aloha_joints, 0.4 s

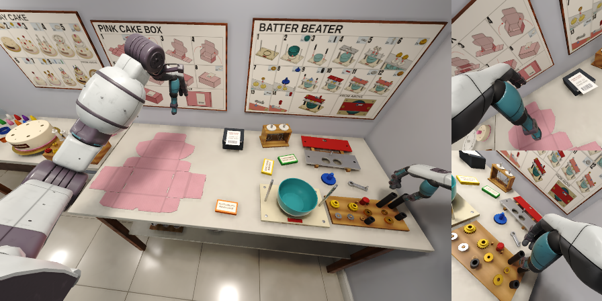R joints -5 58 17 97 72 -62 -21, 532 -626 149, 0 0 -100, 96 27 0, 31, tips 21 32 154, 33 83 155, 9 84 154. L joints 53 39 -26 103 39 -92 28, 743 286 348, 0 0 -100, -100 0 0, 119, tips 21 13 152, 30 -130 154, 6 -130 154. Torso joints 569. Base. Camera 105 9 749, 68 8 -73, 12 -99 0
[0.920, 0.675, -0.461, 1.790, 0.674, -1.610, 0.495, 1.00, 0.021, 0.013, 0.152, 0.030, -0.130, 0.154, 0.006, -0.130, 0.154, -0.084, 1.013, 0.303, 1.695, 1.248, -1.083, -0.366, 0.26, 0.021, 0.032, 0.154, 0.033, 0.083, 0.155, 0.009, 0.084, 0.154, 0.569, 0.000, 0.000, 0.000]

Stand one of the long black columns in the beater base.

[0.919, 0.675, -0.461, 1.790, 0.674, -1.610, 0.495, 1.00, 0.021, 0.013, 0.152, 0.030, -0.130, 0.154, 0.006, -0.130, 0.154, -0.085, 1.009, 0.301, 1.693, 1.245, -1.078, -0.369, 0.25, 0.022, 0.032, 0.154, 0.033, 0.083, 0.155, 0.009, 0.084, 0.154, 0.569, 0.000, 0.000, 0.000]
